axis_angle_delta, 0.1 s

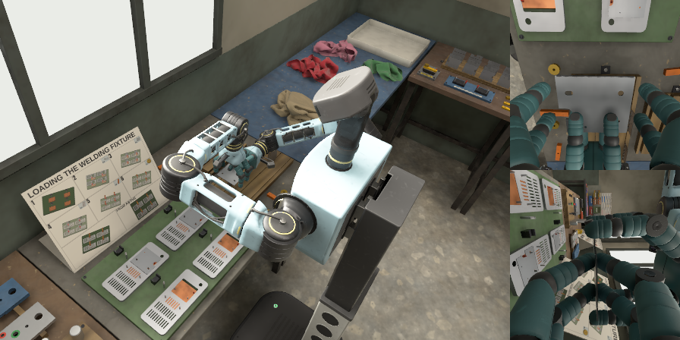R 402 -68 164, 0 100 0, 0 0 100, 0, tips 19 -5 130, 19 6 130, -19 7 130, -19 -5 130. L 403 -50 169, 1 -5 -100, 100 0 1, 89, tips 19 52 131, 19 -53 131, -19 -52 131, -19 52 131. Base. Camera -126 741 1139, 35 -62 -70, -81 -57 10

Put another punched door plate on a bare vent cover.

right rotation: -0.61 0.78 0.12 0.2; thumb: 0.0 1.4 -0.7; index: 0.0 -2.4 -1.5; middle: 0.0 -1.9 -1.1; ring: 0.0 2.1 -1.2
left position: 0.0 0.0 0.0; gripper: 6.9; thumb: 0.0 -1.1 0.0; index: 0.0 1.1 0.0; middle: 0.0 1.1 0.0; ring: 0.0 -1.1 0.0
base: 0.0 0.0 0.0
